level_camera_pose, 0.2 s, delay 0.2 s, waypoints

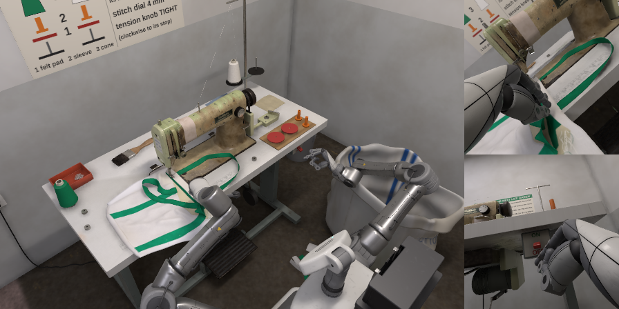R 315 1140 1253, -96 21 16, -5 -75 66, 0, tips 23 48 87, 19 52 135, 7 47 80, -11 44 71. L -150 973 868, -15 95 28, 46 32 -83, 0, tips 18 -45 134, 26 -56 135, 7 -54 135, -11 -45 65. Base. Camera 1776, -2 66 75, 100 4 0
R579785563404521516495425566000t500500500i500500500m500500500r500500500 L463743467485595528546532417000t500500500i500500500m500500500r500500500 B500500500

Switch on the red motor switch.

R575779567404522518496425566000t500501501m500500501 L463743467484595528546532417000t500496499i500502499m500501499 B500499500
